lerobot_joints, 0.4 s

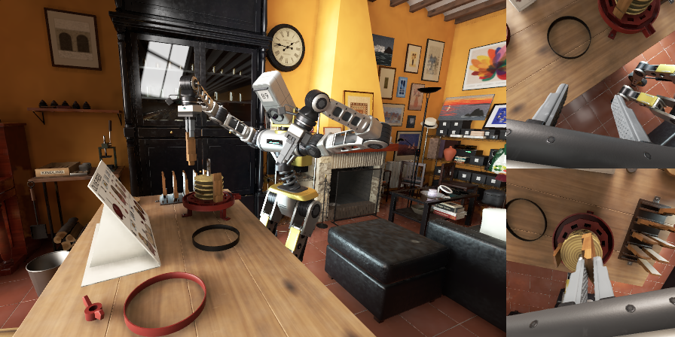R joints 118 4 -90 35 -75 113 27, 541 -87 366, 0 0 -100, 13 -99 0, 10. L joints 144 76 -120 99 -56 89 -39, 404 332 306, 20 -43 -88, -91 -42 0, 62. Torso joints 414. Base. Camera 998 864 425, -64 -74 -20, -76 65 2
{"right_j1.pos": 117.7, "right_j2.pos": 3.6, "right_j3.pos": -90.2, "right_j4.pos": 35.3, "right_j5.pos": -74.7, "right_j6.pos": 113.1, "right_j7.pos": 27.4, "right_grip.pos": 9, "left_j1.pos": 144.4, "left_j2.pos": 76.2, "left_j3.pos": -120.2, "left_j4.pos": 99.5, "left_j5.pos": -55.7, "left_j6.pos": 89.3, "left_j7.pos": -38.8, "left_grip.pos": 56, "t1.pos": 414.2, "forward.pos": 0.0, "left.pos": 0.0, "turn_left.pos": 0.0}

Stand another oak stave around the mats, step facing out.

{"right_j1.pos": 113.5, "right_j2.pos": -3.5, "right_j3.pos": -90.7, "right_j4.pos": 40.8, "right_j5.pos": -72.6, "right_j6.pos": 106.3, "right_j7.pos": 67.9, "right_grip.pos": 0, "left_j1.pos": 144.4, "left_j2.pos": 76.0, "left_j3.pos": -120.2, "left_j4.pos": 99.5, "left_j5.pos": -55.6, "left_j6.pos": 89.2, "left_j7.pos": -38.7, "left_grip.pos": 56, "t1.pos": 414.2, "forward.pos": 0.0, "left.pos": 0.0, "turn_left.pos": 0.0}
